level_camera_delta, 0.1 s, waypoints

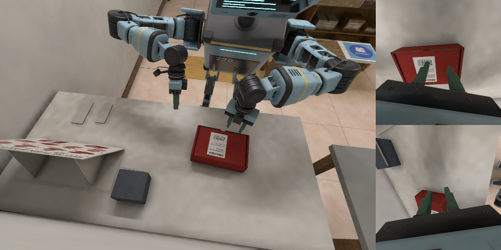R -42 614 489, -2 91 -41, 6 41 91, 30. L 204 619 377, -2 100 -6, 86 -1 -51, 43. Base. Camera 770, 1 85 53, 100 -1 0

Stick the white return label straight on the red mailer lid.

R499500500499501501500 L600495500504528497500 B500500500
